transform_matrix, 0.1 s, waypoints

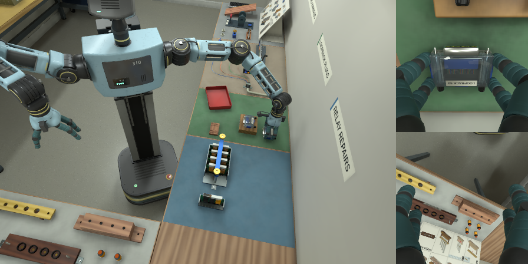R 369 -291 331, 0 0 -100, 0 100 0, 112, tips 19 -66 131, 19 66 131, -19 66 131, -19 -66 131. L 360 642 26, 1 0 -100, -87 49 -1, 69, tips 18 42 131, 19 -44 131, -19 -43 131, -19 42 131. Base. Camera 1021 -18 1051, -58 22 -78, 31 95 4
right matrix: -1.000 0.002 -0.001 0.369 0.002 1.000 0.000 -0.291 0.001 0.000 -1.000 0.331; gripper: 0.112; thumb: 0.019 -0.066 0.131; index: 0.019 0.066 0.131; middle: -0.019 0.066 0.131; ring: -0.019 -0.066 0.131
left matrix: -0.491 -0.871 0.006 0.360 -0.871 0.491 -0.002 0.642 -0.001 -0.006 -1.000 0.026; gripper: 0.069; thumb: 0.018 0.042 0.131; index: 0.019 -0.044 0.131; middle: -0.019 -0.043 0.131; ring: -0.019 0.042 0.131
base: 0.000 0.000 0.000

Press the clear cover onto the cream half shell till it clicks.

right matrix: -1.000 0.002 0.000 0.370 0.002 1.000 0.001 -0.291 0.000 0.001 -1.000 0.330
left matrix: -0.496 -0.868 -0.002 0.361 -0.868 0.496 0.003 0.641 -0.002 0.003 -1.000 0.021; gripper: 0.055; thumb: 0.018 0.015 0.126; index: 0.019 -0.001 0.121; middle: -0.019 -0.001 0.120; ring: -0.019 0.002 0.121
base: 0.001 0.000 0.000
